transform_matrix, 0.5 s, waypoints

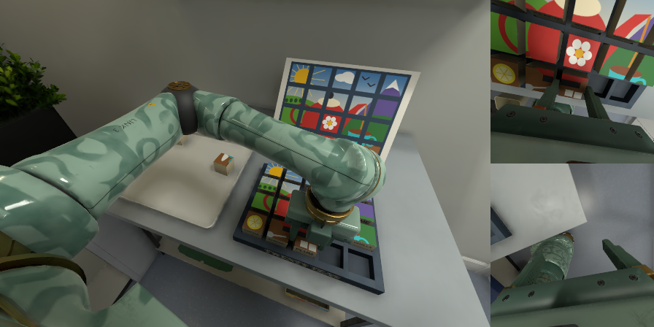R 350 -291 79, 0 0 -100, 0 -100 0, 110. L 404 13 57, -1 0 -100, 17 -98 0, 48. Base. Head 30 45. Camera 193 41 450, 61 35 -71, 50 -87 0
right matrix: 1.000 0.001 -0.002 0.350 0.001 -1.000 0.000 -0.291 -0.002 0.000 -1.000 0.079; gripper: 0.110
left matrix: 0.985 0.173 -0.006 0.404 0.173 -0.985 0.000 0.013 -0.006 -0.001 -1.000 0.057; gripper: 0.048
base: 0.000 0.000 0.000
head: 0.525 0.785

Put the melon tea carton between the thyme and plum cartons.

right matrix: 1.000 0.000 -0.001 0.349 0.000 -1.000 0.000 -0.291 -0.001 0.000 -1.000 0.079
left matrix: 0.986 0.166 -0.003 0.423 0.166 -0.986 -0.002 0.074 -0.004 0.002 -1.000 0.097; gripper: 0.062
base: 0.000 0.000 -0.001
